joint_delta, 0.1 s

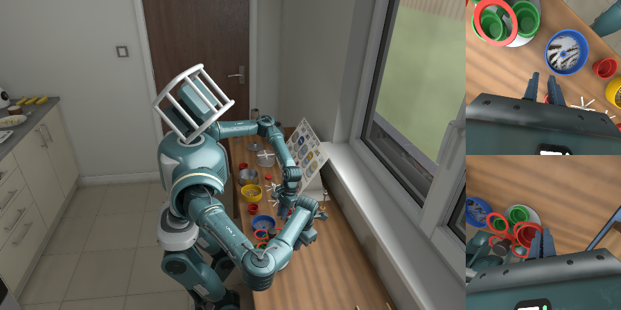R joints 78 64 -82 117 -90 87 -156, 386 -247 149, -6 11 -99, 48 -87 -12, 3. L joints 90 12 -106 93 -80 72 100, 384 -24 95, -18 -7 -98, -37 93 1, 19. Torso joints 413. Base. Camera 105 -1045 1057, 6 85 -53, 100 -9 -3

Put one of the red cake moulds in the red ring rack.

R498500499498499497500497 L523573470639445479421500 T502 B500500500
